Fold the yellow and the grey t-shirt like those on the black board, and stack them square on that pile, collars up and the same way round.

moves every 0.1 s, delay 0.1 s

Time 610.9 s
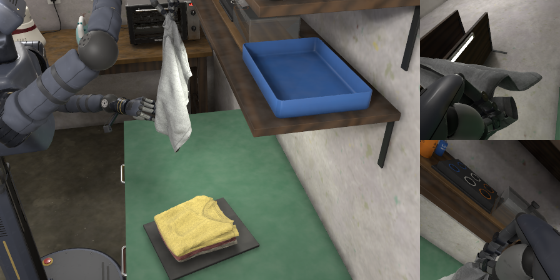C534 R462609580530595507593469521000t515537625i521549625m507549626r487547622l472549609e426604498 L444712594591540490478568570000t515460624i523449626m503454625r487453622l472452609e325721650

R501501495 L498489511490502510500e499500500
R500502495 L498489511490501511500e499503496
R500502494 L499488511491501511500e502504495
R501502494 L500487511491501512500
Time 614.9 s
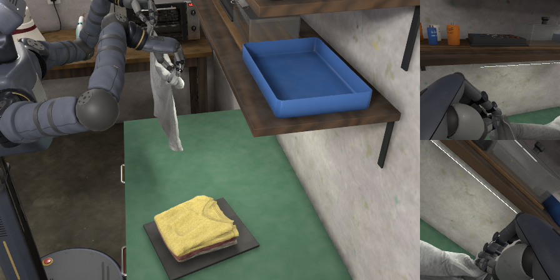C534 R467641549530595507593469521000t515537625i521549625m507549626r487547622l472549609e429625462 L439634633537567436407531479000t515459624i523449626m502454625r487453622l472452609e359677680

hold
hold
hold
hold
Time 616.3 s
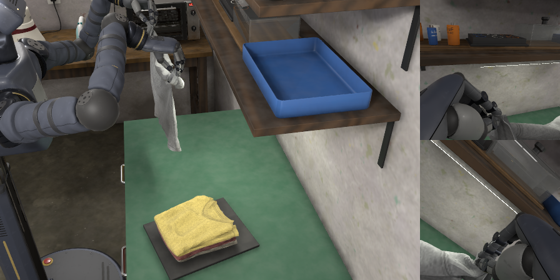C534 R467641549530595507593469521000t515537625i521549625m507549626r487547622l472549609e429625462 L439634633537567436407531479000t515459624i523449626m502454625r487453622l472452609e359677680

R503508495502500497500 L506512504505501498500
R506512492503500495500 L510518506508501496500
R509515491504499494500 L513523508509500495500
R511516491504499494500 L515524509509500494500
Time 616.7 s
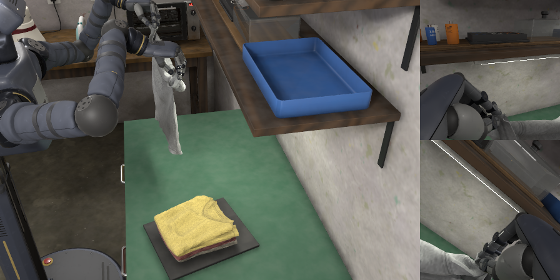C534 R468644547534594509591465520000t515537625i521549625m507549626r487547622l472549609e429628459 L442639635538570440408535483000t515459624i523449626m502454625r487453622l472452609e358680680

R512516492504499494500 L516522509510499494500
R513515494504498493500 L517521509509498494500e499514494
R514515495505498492500 L518520508509498493500
R515514496505498492500 L519518507508497492500
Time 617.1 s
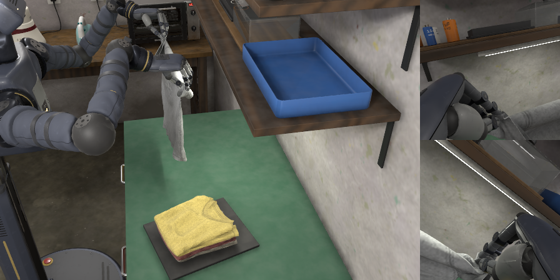C534 R474651544543589516587455520000t515537625i521549625m507549626r487547622l472549609e427636452 L449649640545575451412545488000t515459624i523449626m502454625r487453622l472452609e356685678

R516514497505498492500 L520516507508496492500
R519514498505497490500e495517489 L521516507508495491500
R521515499505496489500e495518490 L523516507508494490500
R524514499505496489500e496521491 L524515506507494489500
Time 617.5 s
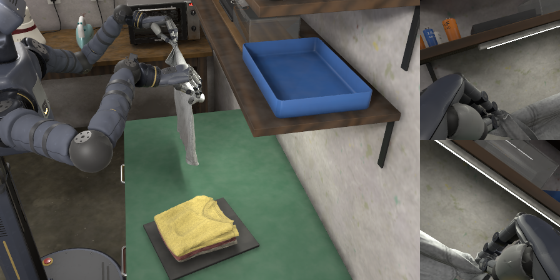C534 R482657544553581524579442519000t515537625i521549625m507549626r487547622l472549609e425643447 L458657643557574463419557490000t515459624i523449626m502454625r487453622l472452609e356691675

R526514500505496489500e498520495 L525514506507495488500
R527513500505496489500 L526514507507495489500
R527512501505496489500 L526512507506495490500
R527510502504496491500 L527509507505496491500
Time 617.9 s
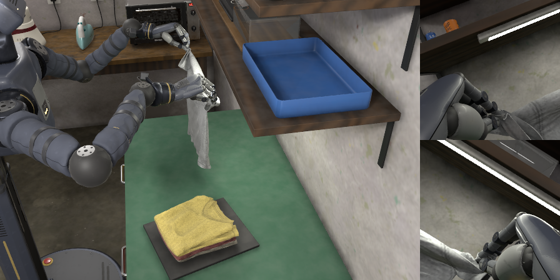C534 R494663544564569534568429519000t515537625i521549625m507549626r487547622l472549609e425652445 L470663647571566476430571491000t515459624i523449626m502454625r487453622l472452609e358699670

R527507504503497493500 L527507506504496492500
R528504504502498495500 L527505506503497494500
R527503505501498496500e508506512 L527504506503497496500
R527502505501499496500e508505512 L528502506502498497500
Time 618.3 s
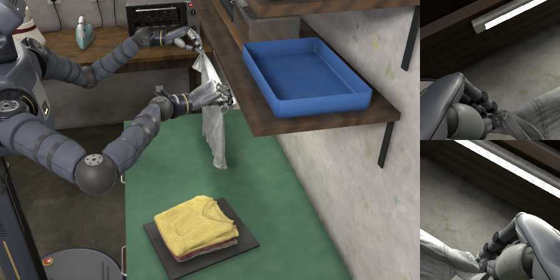C534 R506666546569561540559421519000t515537625i521549625m507549626r487547622l472549609e426659448 L483666650579559484439579492000t515459624i523449626m502454625r487453622l472452609e364702664

R528501505502499497500e508506513 L528502506502498497500
R529501505502499497500 L527502506502498497500
R529500505501499497500 L527502506502498498500
R529501505501499498500 L528502506501498498500
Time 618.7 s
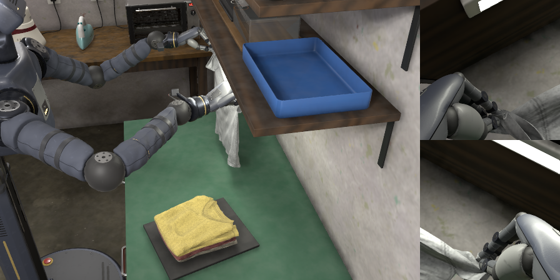C534 R518668549570557543554418519000t515537625i521549625m507549626r487547622l472549609e430662454 L495667653582556488443582493000t515459624i523449626m502454625r487453622l472452609e373700661

R530500506501499498500 L529501506501498497500
R530500506501500498500 L529501506
R530499506501500498500e510505524 L529501506501499498500
R531499506501500498500e510503526 L529501506
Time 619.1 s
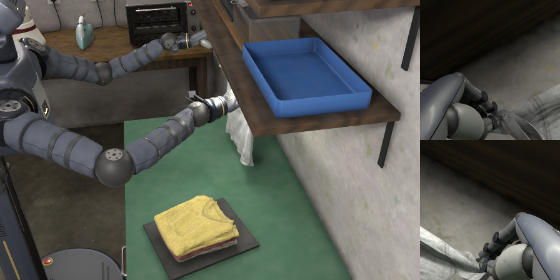C534 R531669552571554545552417519000t515537625i521549625m507549626r487547622l472549609e434666463 L508668656584554491446584493000t515459624i523449626m502454625r487453622l472452609e382695658

R531498506e509506529 L528501506501499499500
R528498505501500499500e508507529 L526500505
R524498504 L523500505500499499500
R519498503 L517499505
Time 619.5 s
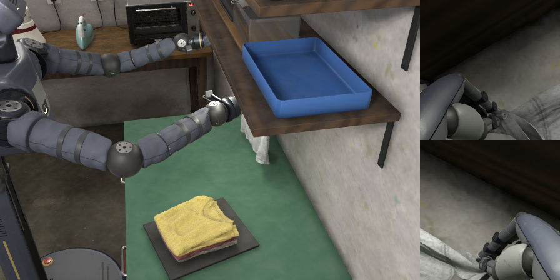C534 R544669555572553546550416519000t515537625i521549625m507549626r487547622l472549609e438668475 L521669658585553492447585494000t515459624i523449626m502454625r487453622l472452609e391684657

R513498502 L511499505500499500500
R506499501
L501499500
hold
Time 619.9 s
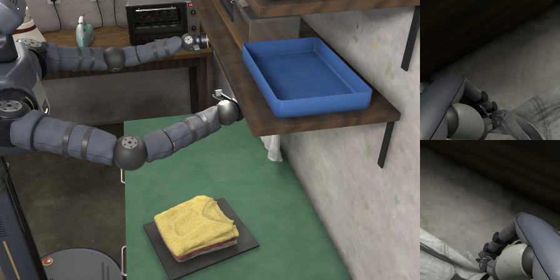C534 R550669556572552546550415519000t515537625i521549625m507549626r487547622l472549609e439669482 L526669660585552493447585493000t515459624i523449626m502454625r487453622l472452609e395678655

hold
hold
hold
hold
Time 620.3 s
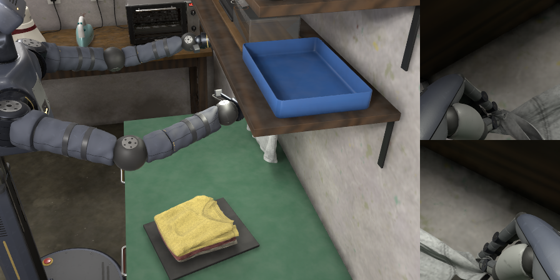C534 R550669556572552546550415518000t515537625i521549625m507549626r487547622l472549609e439669483 L526668660585552493447585493000t515459624i523449626m502454625r487453622l472452609e395678655

hold
hold
hold
hold
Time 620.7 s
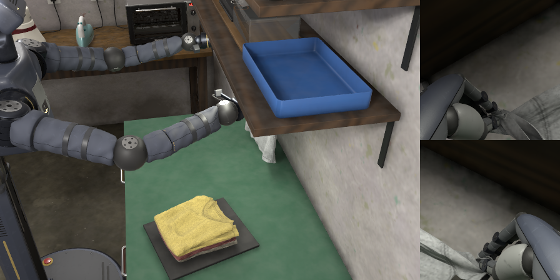C534 R550669556572552546550415518000t515537625i521549625m507549626r487547622l472549609e439669483 L526669660585552493447585493000t515459624i523449626m502454625r487453622l472452609e395678655

hold
hold
hold
hold
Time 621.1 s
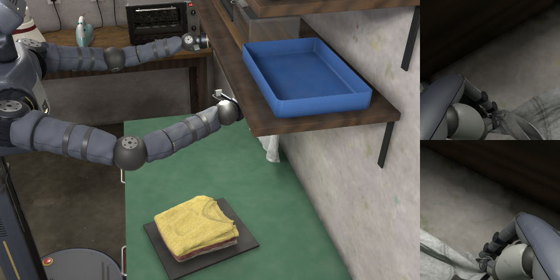C534 R550669556572552546550415518000t515537625i521549625m507549626r487547622l472549609e439669483 L526669660585552493447585493000t515459624i523449626m502454625r487453622l472452609e395678655

hold
hold
hold
hold
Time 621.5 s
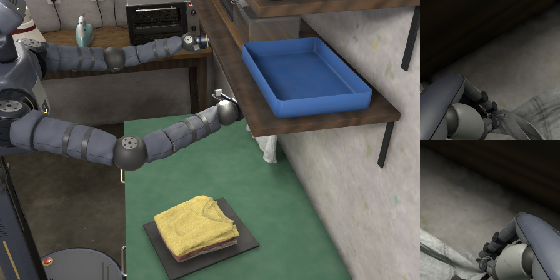C534 R550669556572552546550415518000t515537625i521549625m507549626r487547622l472549609e439669483 L526669660585552493447585493000t515459624i523449626m502454625r487453622l472452609e395678655

hold
hold
hold
hold
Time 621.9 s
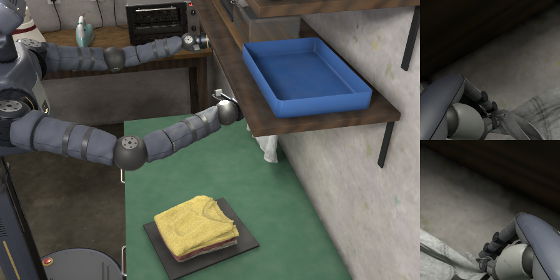C534 R550669556572552546550415518000t515537625i521549625m507549626r487547622l472549609e439669483 L526669660585552493447585493000t515459624i523449626m502454625r487453622l472452609e395678655

hold
hold
hold
hold
hold
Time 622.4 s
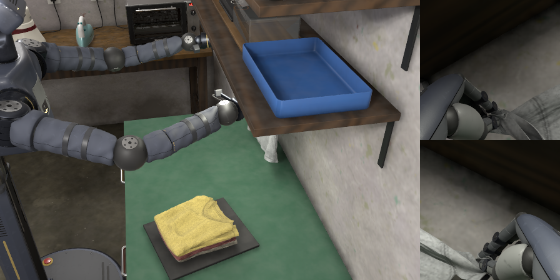C534 R550669556572552546550415518000t515537625i521549625m507549626r487547622l472549609e439669483 L526669660585552493447585493000t515459624i523449626m502454625r487453622l472452609e395678655

hold
hold
hold
R500504500 L500505500
R499510499 L500511500
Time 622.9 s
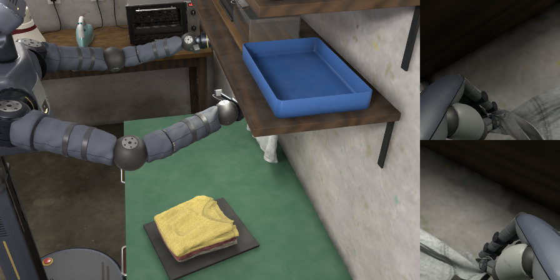C534 R550669556572552546550415518000t515537625i521549625m507549626r487547622l472549609e439669483 L526669660585552493447585493000t515459624i523449626m502454625r487453622l472452609e395678655

R498518499499500501500 L499517500500499502500
R498520499499500502500 L497520500
R496521499499500503500 L495521500500500502500
R494519499499500503500 L494520499500501503500
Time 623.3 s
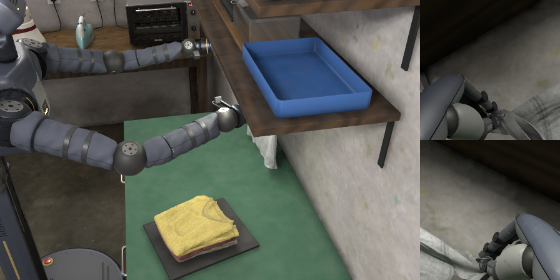C534 R549677556571554545552417519000t515537625i521549625m507549626r487547622l472549609e438674483 L526677660584554494446584493000t515459624i523449626m502454625r487453622l472452609e394681655

R490518498499500503500 L490517499500502503500
R486517496499500503500 L486517498500502504500
R483515496499500503500 L483516497500503504500
R482514496498500503500e497494481 L482514497499503503500
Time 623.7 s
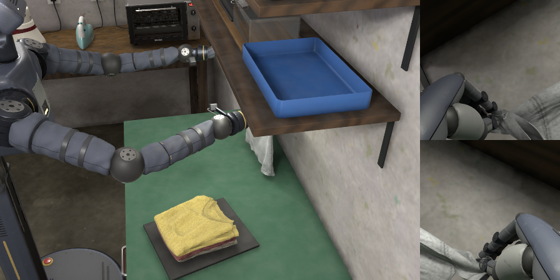C534 R544685555568558544555419520000t515537625i521549625m507549626r487547622l472549609e437676479 L521685659581559491441580494000t515459624i523449626m502454625r487453622l472452609e390685657

R482513496498500503500 L482513497499503503500
R482513496499500503500 L482512496500503503500
R482514496499500504500 L482512497500503504500
R483513496499499503500 L482513497500504504500
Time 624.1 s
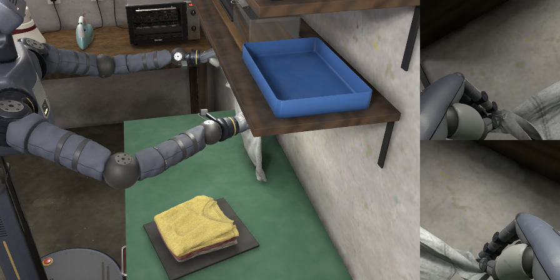C534 R536691553566562543559422522000t515537625i521549625m507549626r487547622l472549609e435675471 L513691657577562487437578496000t515459624i523449626m502454625r487453622l472452609e383689662

R483512496499499503500 L482513497500504503500
R483514496499499503500 L483514497500504503500e485501511
R483514496498499503500 L483514497500504503500e486501510
R484515496498499504500 L483514497500504503500e486502508
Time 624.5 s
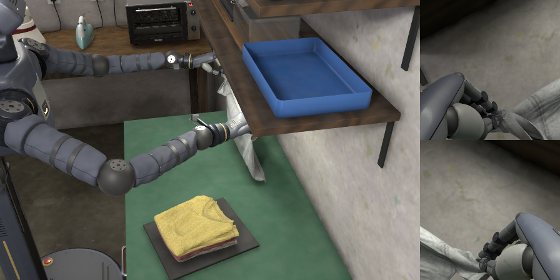C534 R528698551562566543562426524000t515537625i521549625m507549626r487547622l472549609e432675465 L505697655573566483433574500000t515459624i523449626m502454625r487453622l472452609e376690666

R484513497499499504500 L483514497499504504500
R483515497499499503500 L484514497500505504500
R484515496499499503500 L484514497500505503500
R484515495498499503500 L484515497500505503500
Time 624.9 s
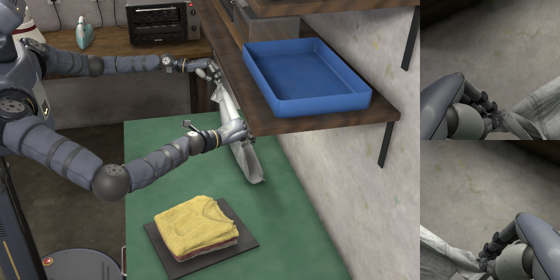C534 R521704550558570542566429526000t515537625i521549625m507549626r487547622l472549609e430676460 L498704654568570478429571504000t515459624i523449626m502454626r487453622l472452609e370692669

R484514496498499503500e496497491 L484515497501505504500
R484514497499499504500 L483514497502505504500
R484513497499499504500 L483514498502505504500
R483515496498499503500 L484514497502505504500
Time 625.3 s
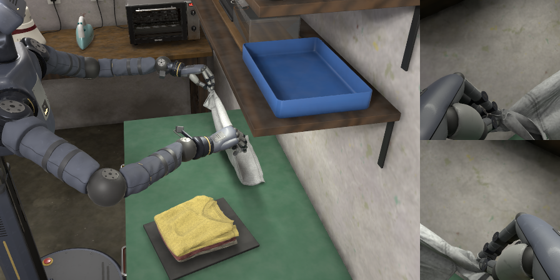C534 R514711548554574541569434528000t515537625i521549625m507549626r487547622l472549609e428676456 L490711652563574474426567511000t515459624i523449626m502453626r487453622l472452609e365694670

R483514496498499503500 L484514497502506504500
R483515496499499503500 L483514497502507504500
R483515496499499503500 L484514497502507504500
R484514496498499503500 L484514497503507504500
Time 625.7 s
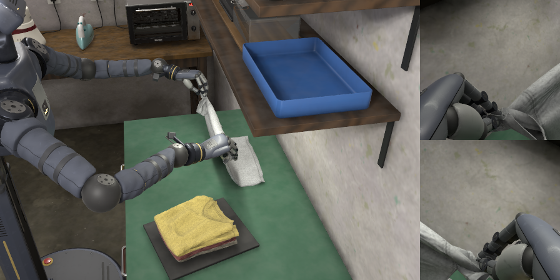C534 R506717546550577540572437530000t515537625i521549625m507549626r487547622l472549609e425677452 L483717650555578471424562520000t515459624i523449626m502453626r487453622l472452609e360696671

R484514497498499504500 L484514497503507504500
R484514496499499504500 L484514497503507505500
R485512496499499503500e496499494 L485512497503507505500
R487510497499499502500e498498496 L487510498503506504500
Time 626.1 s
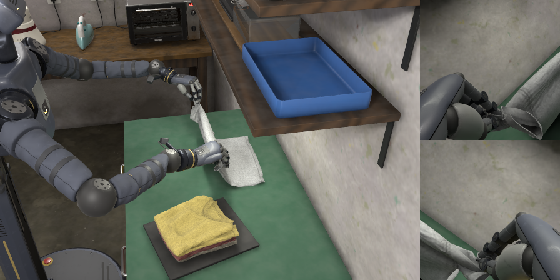C534 R499724544545580539574442533000t515537625i521549625m507549626r487547622l472549609e423678449 L476724649547583469422555530000t515458624i523449626m502453626r487453622l472452609e357697671

R490508498499499502500 L490508498502505503500
R493506499 L493506499501503502500
L497503500
R499501499
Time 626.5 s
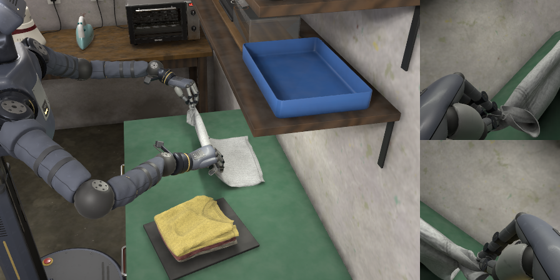C534 R495727544543581539575444534000t515537625i521549625m507549626r487547622l472549609e422678448 L472727648542585468422552536000t514458624i523449626m502453626r487453622l472452609e355697672

hold
hold
hold
R497503499499500501500 L497503500501503501500
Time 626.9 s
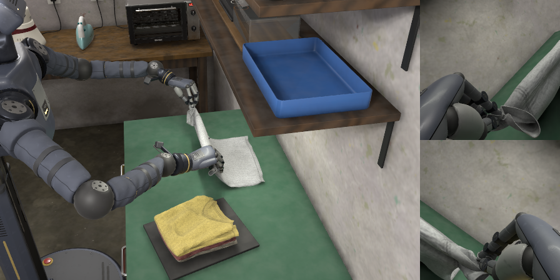C534 R495727544543581539575444534000t515537625i521549625m507549626r487547622l472549609e421678448 L472727648542585468422552536000t514458624i523449626m502453626r487453622l472452609e355697672

R493506499499500502500 L493506499502506501500
R489510498499500502500 L489510498503509502500
R486513497499500502500 L486513497504511503500
R485513496499500503500 L486513497504511503500
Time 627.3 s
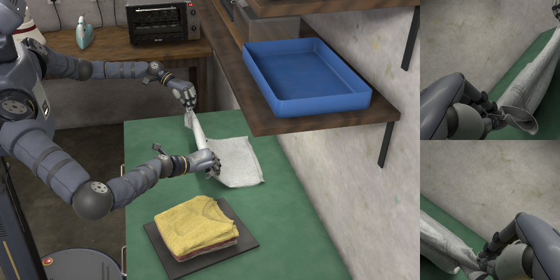C534 R491731543541583538577446535000t515537625i521549625m507549626r487547622l472549609e421679447 L468731647536587467426548546000t514458624i523449626m502453626r487453622l472452609e356697672

R485514496499500503500 L486513497504511503500e503497501
R485514497498500503500 L486513497504512503500
R485514497498500503500 L486513498504512503500
R486513497499500503500 L486514496504512503500
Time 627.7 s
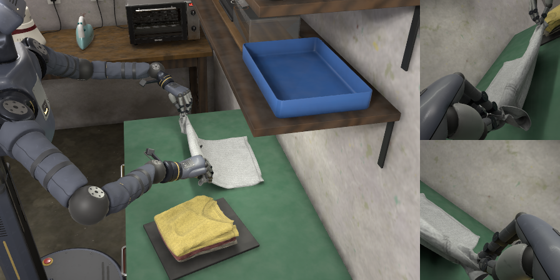C534 R485737541537586536579450536000t515537625i521549625m507549626r487547622l472549609e418681445 L461737646527591467433542561000t514458624i523449626m502452626r487453622l472452609e357697672

R486512497499500503500 L486513497504512502500
R486512497499499503500 L487512497504511502500
R486512497499499503500 L487512498505511501500
R487512497498499503500e499499498 L486512498505512501500
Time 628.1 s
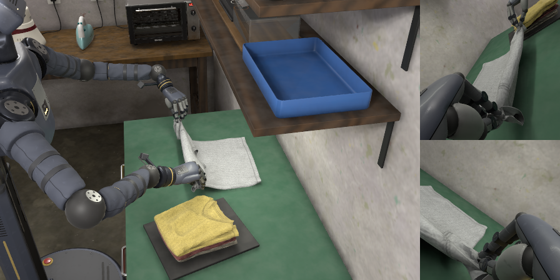C534 R478743540533588535581454537000t515538625i521549625m507549626r487547622l472549609e416683444 L455743644518593469444536575000t514458624i523449626m502452626r487453622l472452609e358697671

R487512497498498503500e499499498 L486512498505512501500
R487512497499498503500e497500497 L487511498505512501500
R487512497499499503500 L487511498505512501500
R487512497498499502500 L487511498505512500500
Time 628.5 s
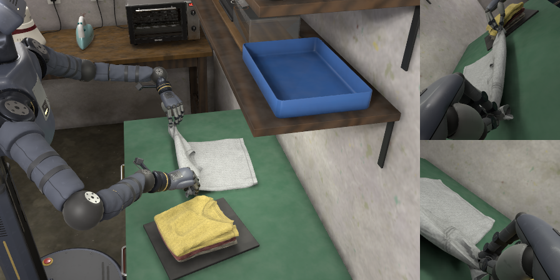C534 R472748539529590534582459540000t515538625i521549625m507549626r487547622l472549609e415683443 L449748643512596473458529586000t514458624i523449626m502452626r487453622l472452609e360697670

R487511497498499502500 L487512498504511500500
R487511497499499503500 L487512498504511501500
R487511497499499503500 L487511498505512502500
R489510497499499502500 L489509498504511501500
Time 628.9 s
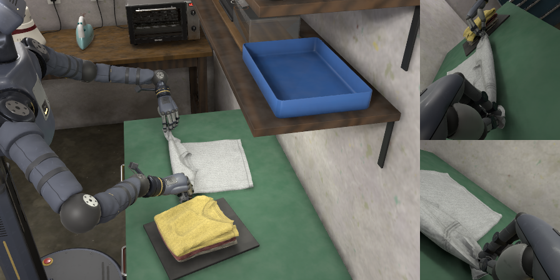C534 R466753537525591532583463542000t515538625i521549625m507550626r487547622l472549609e414684442 L443753643507597478474523594000t514458624i523449626m502452626r487453622l472452609e361697670

R490509497499499502500 L490509499503509501500
R492507498 L492507500503507501500
R495504499499499501500 L495504500502505501500
R498502499 L497502499
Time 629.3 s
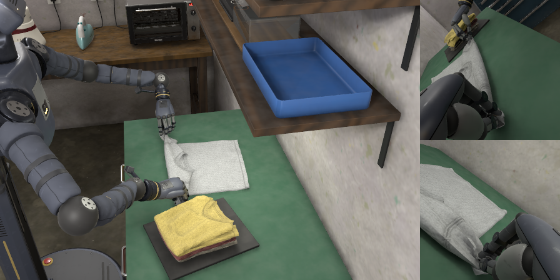C534 R462757536522592531583465543000t515538625i521549625m507550626r487547622l472549609e412685441 L439757642503598482486518597000t514458624i523449626m502451626r487453622l472452609e362697669

hold
hold
hold
Rt504532485i498483492 L500500502t505472486i496519491m503510494r500499500l500499500
R500500499t503520491i499492496m498497496r499507501l498506501 L499500503t503484493i497509496m502502497r499493501l499495500
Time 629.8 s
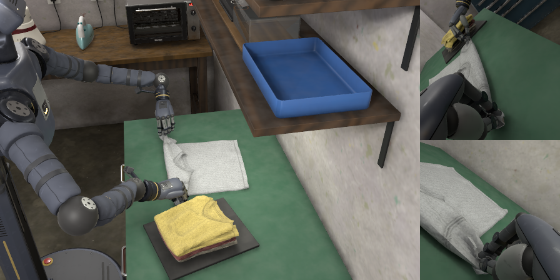C534 R462757536522593531583466544000t515538625i521549625m507550626r487547622l472549609e412685441 L439757642502598482487518598000t514458624i523449626m502451626r487453622l472452609e363698669

R500499498t501499498i500510500m497512499r500513501l498515501 L499498503t502505499i499492500m501488500r499484501l498484501
R500498498t500485500i500518501m498523501r500520501l500522501 L498497504t502519501i499483500m502481499r499479500l500477500
R500496498t500482501i499520500m499519500r500514500l501514500 L498497504t502522501i499481499m502483499r501487499l501482500
R500496499t499484501r501507499l501507499 L499497503m502487499r501492499
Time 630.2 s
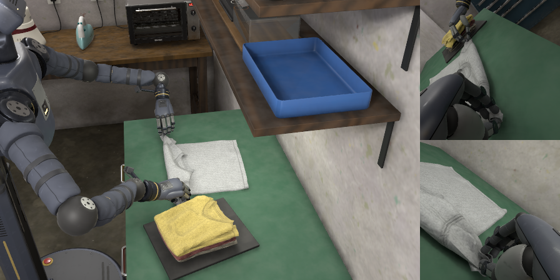C534 R462757536522593531583466544017t515532624i521562626m504566626r487563623l471567610e412685441 L438757644502598482487518598015t515467624i521438626m503437626r486435622l471433610e362697669

R500496500t500494500i500506499r500506499l501505499 L499496502t500506500i500495499m501495499r501495499l501496499
R500496500t500499500i500501500 L499496503501499500500m500499500r500496500
R500495500r500504500 L499496503i500501500
R499495500m500499500 L499495502500499500500
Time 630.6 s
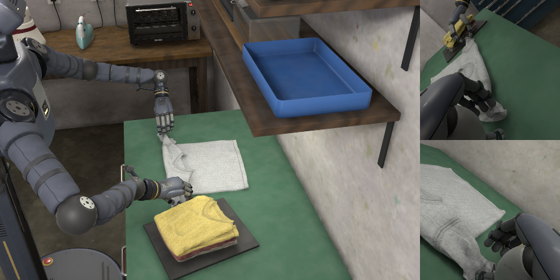C534 R462755535522593531583466544035t515522624i521572625m504572625r487571622l472573609e412684440 L438755645502599483486517598034t515478624i521429625m504429625r487429622l472427609e361696670

R500495499 L499495501499498500500
R500495499 L499496501500498500500
R500495500 L500496502500498500500
R500495500 L500496501500498500500
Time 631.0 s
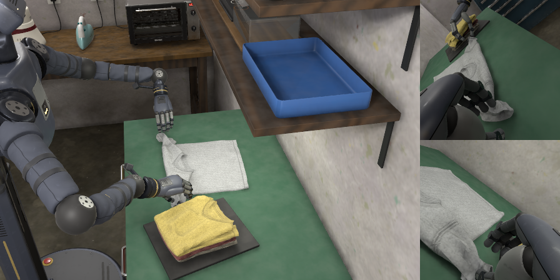C534 R462753535522593531583466544034t515522624i521571626m504571625r488571622l472574609e412683439 L437753646503599483484517597034t515478624i521429625m504429625r487429622l472426609e360696671

R500496500 L499497500
R500497500 L499498500
L500499500500499500500
hold
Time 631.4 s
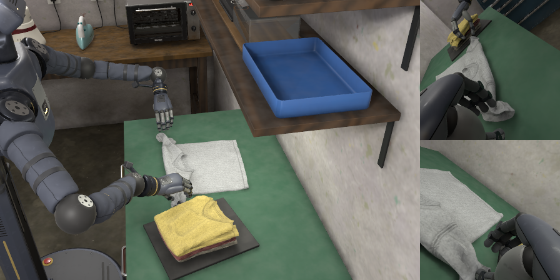C534 R462751535522593531583466544034t515522624i521571626m504571625r488571622l472574609e412682439 L437752646503598483482517597034t515478624i521429625m504429625r487429622l472426609e359695672

L500500500
hold
Ri500499500r500498500l500498500 L500499500t500497500i500502500m500502500r500502500l500502500
R500497501t500506499i500496499m500498500 L501496499500497500500t500493499e497495504
R500493503500500501500t500503500i500498500 L501493497500493500500t500498500
R500488506499501502500t501507499i500496499e508491503 L502488496500489499500t500493499i500503500m500502500
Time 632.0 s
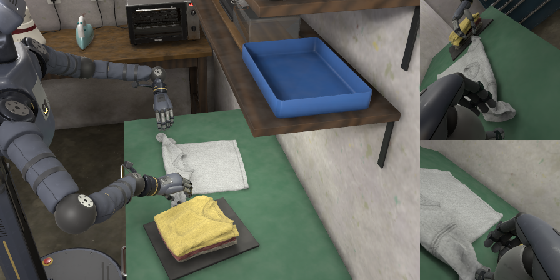C534 R462751535522593531583466544032t515523624i521570625m504570625r488570622l472572609e412681439 L438751646503599483480517596029t515475624i521431625m504431625r487430622l472428609e358694673

R499486508499501502500t500498500i500501500e510489504 L502485494500487499500t500502501i500499500m500501500
R500486509t500498500i500501500 L503485494500485500500i500499500m500499500
R500487509499501502500t500497501 L503487493500485500500i500499500m500499500
R500491509 L504490492500486500500
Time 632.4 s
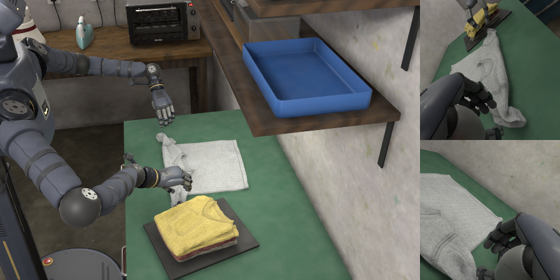C534 R462745538520593530584468543028t515525624i521569625m504569625r488569622l472572609e415678440 L439746643507599484462517591027t515474624i521431625m504432625r487431622l472428609e352692676

R500494509499500502500 L504494492499486500500
R500496510499501502500 L504497492499485500500
R500498511499501501500 L504498492499485500500
R500498512499501501500 L504499491499486500500
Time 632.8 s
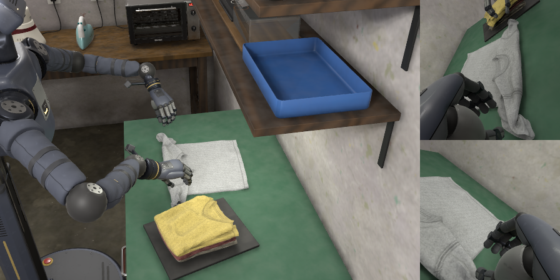C534 R462742542517594528586472542030t515524625i521569625m504569625r488569622l472572609e419677444 L441742640510598486443517580029t515475625i521431625m504431625r487431622l472428609e347690678

R501498512499501501500 L504499491498486500500
R501499513499501501500 L504499490498486500500
R501499512499501501500 L504499490499486501500
R500499513499501501500 L504499490498485501500
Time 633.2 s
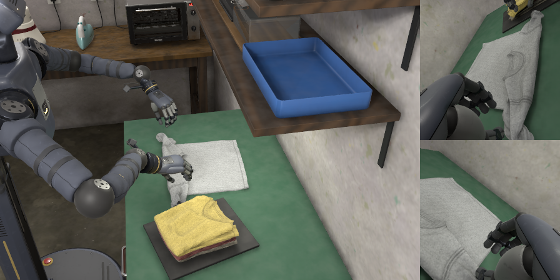C534 R462742548516595526587474542030t515524625i521569625m504569625r488569622l472572609e422678448 L443742636513598486427519565029t515475625i521431625m504431625r487431622l472428609e345689679

R500499514499501501500e510500514 L504499490498485500500
R501499514499501501500e510499514 L504499489498485500500
R501499515499501501500e509501515 L505499488498485500500
R501500515499502501500e509502516 L505500488497485501500
